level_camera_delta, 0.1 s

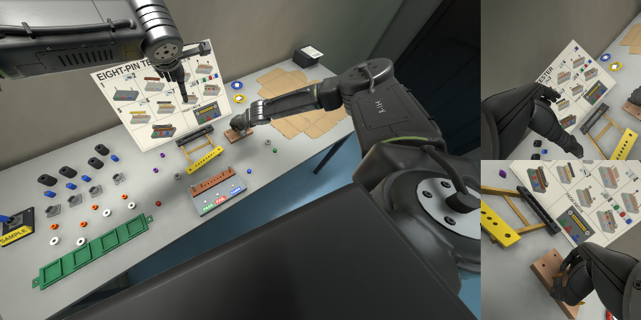R -10 601 493, 0 100 0, -72 0 69, 6, tips 15 26 90, 15 53 92, 6 37 62, -8 33 55, -18 33 50. L -165 313 419, 0 100 0, 40 0 -91, 81, tips 13 10 103, 18 -89 104, 3 -90 105, -11 -90 102, -24 -88 86. Base. Camera 1434, 0 86 51, 100 0 0

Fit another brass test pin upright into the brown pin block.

R500506500500500500499t499499500i500500500m500500500r500500499l500500500 L500500500500500500500
